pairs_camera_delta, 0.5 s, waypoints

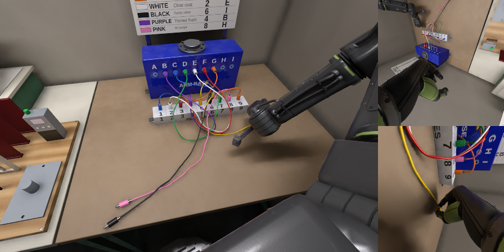R 290 -22 659, 68 28 68, -32 -71 62, 0, tips 15 37 124, 16 59 126, 6 44 66, -10 41 58, -21 40 53. L -416 -286 279, -37 -15 92, -84 -37 -40, 14, tips 15 -26 124, 15 -68 126, 6 -43 74, -10 -40 66, -21 -39 60. Base. Head -26 49. Camera 504, 0 -66 -75

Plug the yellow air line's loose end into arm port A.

R: position x=-44 y=-50 z=-61 rotation rx=-0.1 ry=-6.2 rz=-7.5 grip=+1 thumb thumb_x=+2 thumb_y=+11 thumb_z=-4 index index_x=+2 index_y=-14 index_z=-5 middle middle_x=+0 middle_y=+1 middle_z=-3 ring ring_x=-1 ring_y=+1 ring_z=-2 little little_x=+0 little_y=+1 little_z=-1 | L: position x=-1 y=+1 z=-1 grip=-1 thumb thumb_x=+1 thumb_y=+1 thumb_z=+0 index index_x=+0 index_y=+0 index_z=+0 middle middle_x=+0 middle_y=+0 middle_z=+0 ring ring_x=+0 ring_y=+0 ring_z=+0 little little_x=+0 little_y=+0 little_z=+0 | base forward=+0 left=+0 turn_left=+0.0 | head pan=+0.1 tilt=+0.0
